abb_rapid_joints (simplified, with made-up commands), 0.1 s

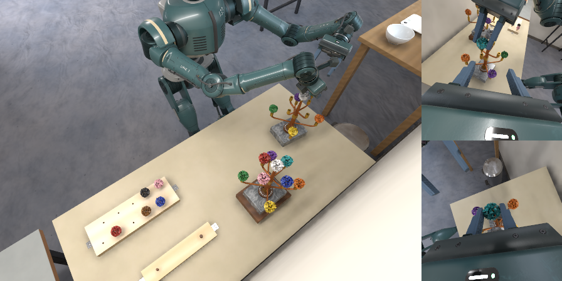R joints 81 -8 -43 49 -114 90 -30, 589 111 252, 11 53 -84, 97 -23 -1, 35. L joints 53 33 -10 82 -83 99 -48, 538 208 270, 14 -86 -49, -99 -16 1, 70. Torso joints 376. Base. Camera 834 -591 945, -42 33 -85, 65 76 -3
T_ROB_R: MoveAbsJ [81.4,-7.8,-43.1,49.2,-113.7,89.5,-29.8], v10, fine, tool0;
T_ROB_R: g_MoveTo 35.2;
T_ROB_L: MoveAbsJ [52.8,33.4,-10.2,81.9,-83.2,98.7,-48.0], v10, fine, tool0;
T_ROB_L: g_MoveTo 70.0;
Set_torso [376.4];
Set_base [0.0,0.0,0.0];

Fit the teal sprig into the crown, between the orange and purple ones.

T_ROB_R: MoveAbsJ [81.1,-7.5,-43.2,49.7,-113.7,89.6,-29.6], v20, fine, tool0;
T_ROB_R: g_MoveTo 23.2;
Set_base [0.1,0.0,0.0];
